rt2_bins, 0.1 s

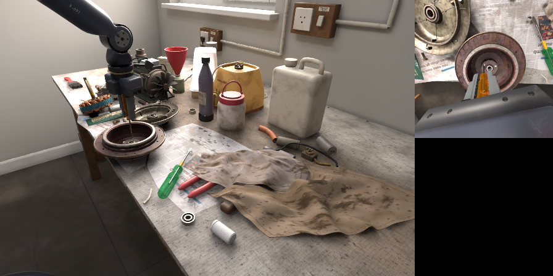R 585 49 121, 0 0 -100, 32 -95 0, 19. Base. Camera 348 -702 461, 50 71 -49, 82 -58 0

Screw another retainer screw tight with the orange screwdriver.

0 128 128 128 128 128 128 255 128 128 128
